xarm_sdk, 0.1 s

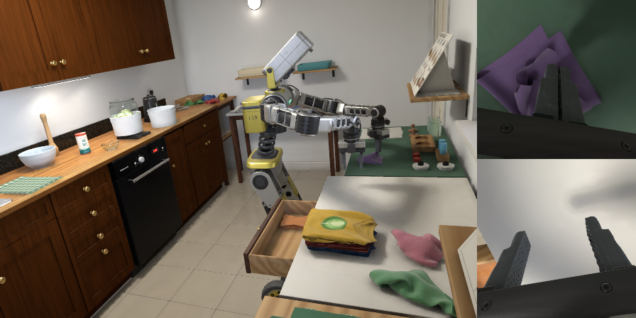R 398 -225 897, 1 0 -100, 99 -10 1, 60. L 538 127 850, 0 0 -100, 61 -79 0, 1. Base. Camera 364 -1817 1501, -28 91 -31, 96 25 -14
right.set_servo_cartesian([397.9, -224.8, 897.2, 179.6, -0.1, 84.2])
right.set_gripper_position(463)
left.set_servo_cartesian([538.2, 127.3, 850.4, -179.7, 0.1, 37.9])
left.set_gripper_position(7)
base.move(0.0, 0.0, 0.0)

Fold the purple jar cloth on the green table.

right.set_servo_cartesian([397.9, -224.7, 897.2, 179.6, -0.1, 84.2])
left.set_servo_cartesian([538.2, 132.3, 845.4, -179.7, 0.1, 41.4])
left.set_gripper_position(0)
